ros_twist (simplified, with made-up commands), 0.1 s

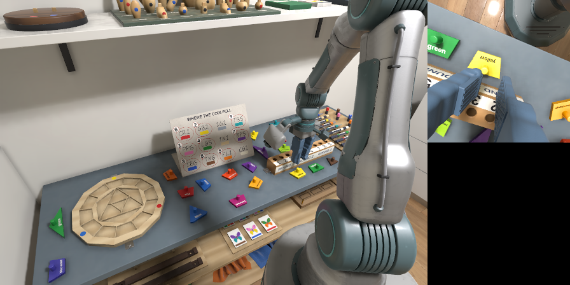R 277 -336 901, -6 4 -100, 29 96 2, 22. Base. Camera 68 364 1467, 53 -61 -59, -75 -66 1

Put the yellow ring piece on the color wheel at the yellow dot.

twist: {linear: {x: -0.018, y: -0.027, z: -0.042}, angular: {x: 0.13, y: 0.09, z: -0.56}}
gripper: {position: 0.022}
cmd_vel: {linear: {x: 0.000, y: 0.000}, angular: {z: 0.00}}
